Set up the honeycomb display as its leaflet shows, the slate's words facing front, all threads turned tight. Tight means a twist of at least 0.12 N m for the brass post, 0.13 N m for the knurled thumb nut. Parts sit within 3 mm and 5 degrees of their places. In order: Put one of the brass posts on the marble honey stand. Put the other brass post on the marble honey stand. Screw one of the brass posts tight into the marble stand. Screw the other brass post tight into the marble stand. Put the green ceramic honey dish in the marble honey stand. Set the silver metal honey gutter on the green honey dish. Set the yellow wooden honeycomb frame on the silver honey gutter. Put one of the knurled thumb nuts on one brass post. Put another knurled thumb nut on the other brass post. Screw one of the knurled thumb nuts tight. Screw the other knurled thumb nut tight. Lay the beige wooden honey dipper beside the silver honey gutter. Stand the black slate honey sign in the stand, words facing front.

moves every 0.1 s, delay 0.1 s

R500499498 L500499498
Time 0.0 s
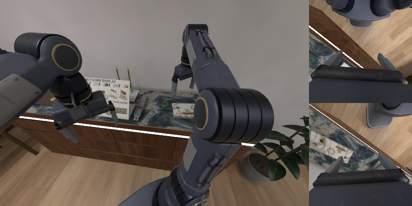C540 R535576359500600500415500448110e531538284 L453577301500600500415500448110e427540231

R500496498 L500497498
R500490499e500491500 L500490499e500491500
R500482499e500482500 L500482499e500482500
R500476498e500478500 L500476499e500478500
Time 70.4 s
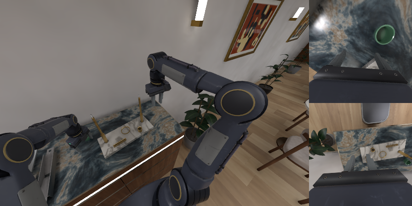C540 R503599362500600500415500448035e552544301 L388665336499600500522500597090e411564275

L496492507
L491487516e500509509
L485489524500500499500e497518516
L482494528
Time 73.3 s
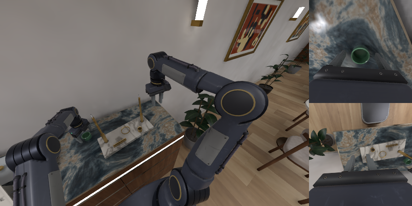C540 R503599362500600500415500448035e552544301 L376671356500600500522500597090e407586289

hold
hold
L500499498500500500460
L500499498500500500460
L500499499501500500460
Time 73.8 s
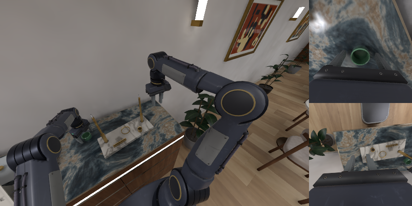C540 R503599362500600500415500448035e552544301 L376672356500600500522500597090e407586289

L500499499501500500460
L500499499500500500471
hold
hold
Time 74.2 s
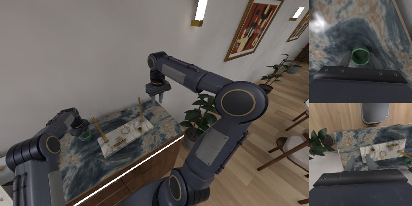C540 R503599362500600500415500448035e552544301 L376672356500600500522500597055e406586289

hold
L501498499
L502489500
L506477503
L517466509
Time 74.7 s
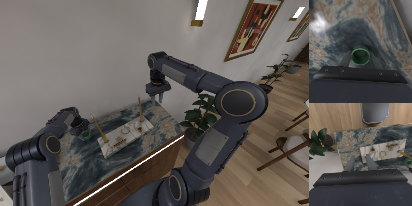C540 R503599362500600500415500448035e552544300 L377670357500600500522500597055e407586289

L530461516
L541460518
L547464516
L554470513
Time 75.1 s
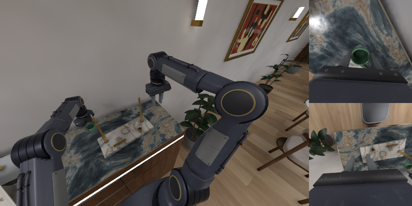C540 R503599362500600500415500448035e552544300 L388656362500600500522500597055e413581290

L559476509
L562484505e533486501
L564492502
L564501498
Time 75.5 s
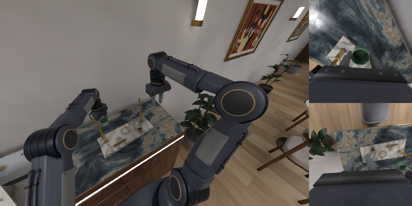C540 R503599362500600500415500448035e552545301 L415645367500600500522500597055e426575290

L562508496
L554516497
L542521498
L526522499
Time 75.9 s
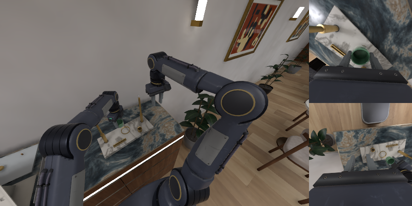C540 R503599362500600500415500448035e552544301 L440650367500600500522500597055e438572290

L513518499
L503511499
L500506499
L499502499
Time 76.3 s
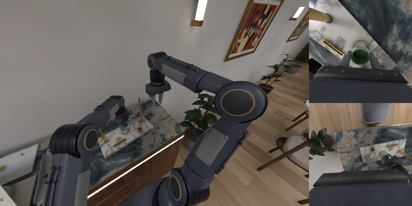C540 R503599362500600500415500448035e552544301 L445657367500600500522500597055e442574292

L499501498
hold
hold
hold
L499508499
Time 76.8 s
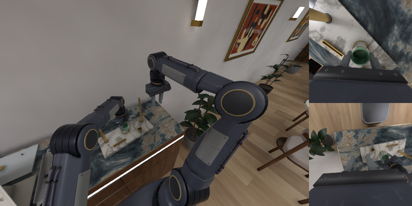C540 R503599362500600500415500448035e552544301 L445658367500600500522500597055e441574292

L499517499
L499516499
L499511499
L500508499
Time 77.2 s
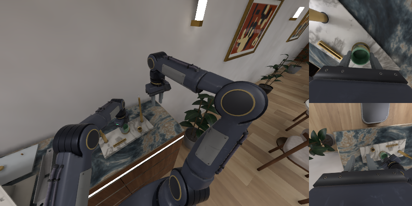C540 R503599362500600500415500448035e552544301 L445663367500600500522500597055e441576294

L500507498
hold
hold
hold
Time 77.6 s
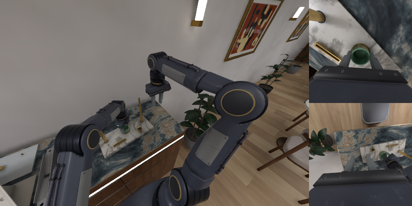C540 R503599362500600500415500448035e552544301 L445666367500600500522500597055e441577294

L499501499500500500515
hold
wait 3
R500499498 L500500498
L500492498
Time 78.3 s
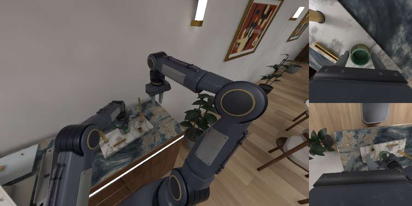C540 R503599362500600500415500448035e552544301 L444667367500600500522500597070e441578294

L500479498
L498464497500498500500e504487491
L495453492500493500500e503481486
L492447485500488500500
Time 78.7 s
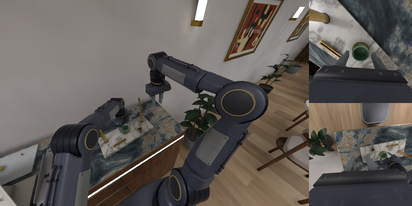C540 R503599362500600500415500448035e552544300 L444659367500600500521500598070e442574292

L488444477500485500500
L484447469500482500500
L483453461500481500500
L481460453499481500500
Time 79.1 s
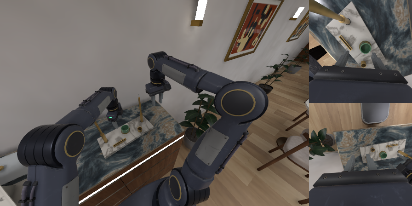C540 R503599362500600500415500448035e552544301 L440638360500600501504499600070e440561281

L479470447499482500500
L477479442499482500500
L476488439500482500500
L475495440500483500500e490480449
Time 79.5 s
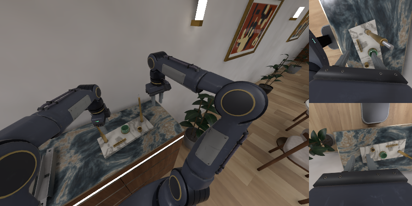C540 R503599362500600500415500448035e552544301 L431622337500600501473499596070e436547260

L474500441499483500500
L472505441499481500500
L470508443499481500500
L467510444499479500500
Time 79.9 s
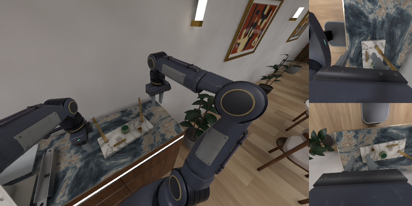C540 R503599362500600500415500448035e552544301 L421622316500600501452499588070e430540238

L466511446499478501500
L463511448499475501500
L460510450500473500500
L456510454500470500500
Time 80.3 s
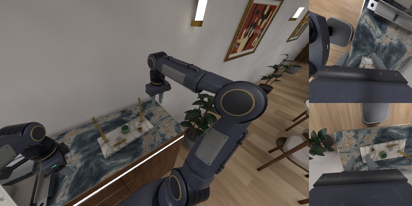C540 R503599362500600500415500448035e552545301 L405627290500600501423500564070e423541218

L453509456499466500500
L451505462499464500500
L446502466499461501500
L444499471499458501500
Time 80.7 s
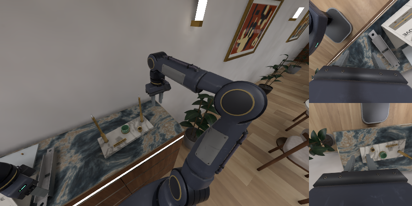C540 R503599363500600500415500448035e552545302 L386631272501600501402501521070e420543208

L446496477500458500500
L453494484500463500500
L464494490500472501500e499498531
L478495495500483501500e500499522
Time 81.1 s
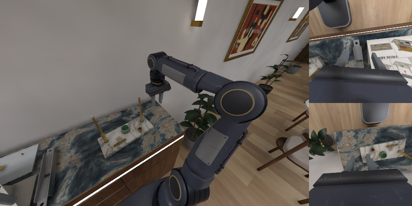C540 R503599363500600500415500448035e552545301 L363630262501600501408501462070e419542216

L491496498500492501500
hold
hold
hold
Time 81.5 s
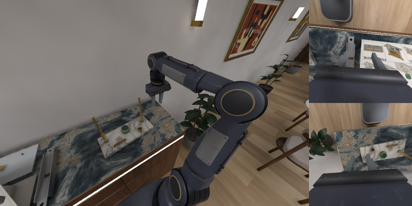C540 R503599362500600500415500448035e552544301 L357628261500600500415500447070e419542222

hold
hold
L502500500
hold
hold
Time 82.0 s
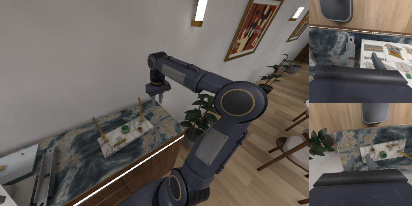C540 R503599362500600500415500448035e552544301 L357629261500600500415500447070e419542222

hold
B500502500
B500508500
B500516500
B500525501
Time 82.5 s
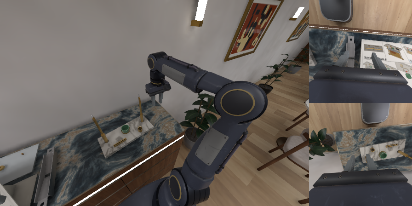C540 R503599362500600500415500448035e551544301 L357628261500600500415500447070e418541221

B500533501
B500541501
B500548500
B500554501
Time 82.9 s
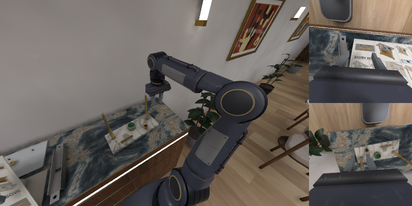C540 R503599362500600500415500448035e551544301 L357628261500600500415500447070e419541221

B499559501
B499564501
B500569501
B500570501
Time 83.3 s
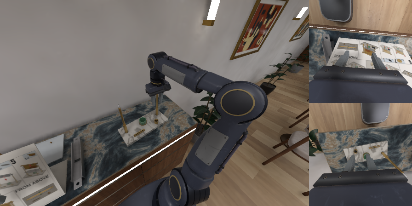C540 R503599362500600500415500448035e551544301 L357628261500600500415500447070e419541221

B500571501
B500572501
B500571501
B499569501
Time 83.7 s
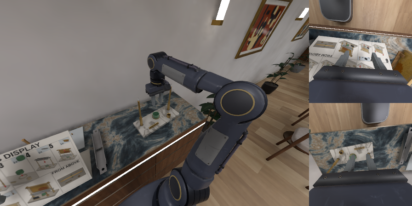C540 R503599362500600500415500448035e552544301 L357629261500600500415500447070e419541222

B499566501
L501499499 B500561501
B500557501
B500551501
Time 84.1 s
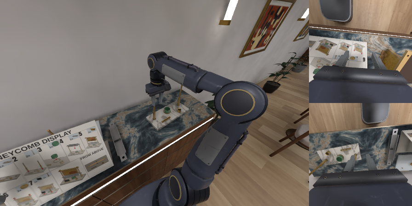C540 R503599363500600500415500448035e552544301 L357629261500600501415500447070e419542222

B500544501
B500538501
B500529501
B500520500
